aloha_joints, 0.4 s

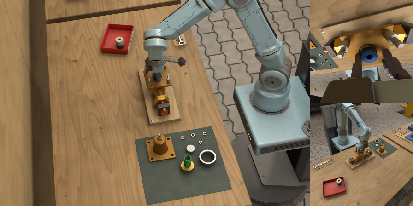R joints 28 22 31 104 -31 69 -12, 519 -38 121, -1 0 -100, 0 -100 0, 46. Torso joints 427. Base. Camera 693 1209 1480, -8 -64 -77, -98 18 -5
[0.493, 0.375, 0.533, 1.813, -0.548, 1.200, -0.205, 0.64, 0.427, 0.000, 0.000, 0.000]

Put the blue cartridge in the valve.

[0.481, 0.353, 0.539, 1.787, -0.551, 1.256, -0.220, 0.64, 0.427, 0.000, 0.000, 0.000]
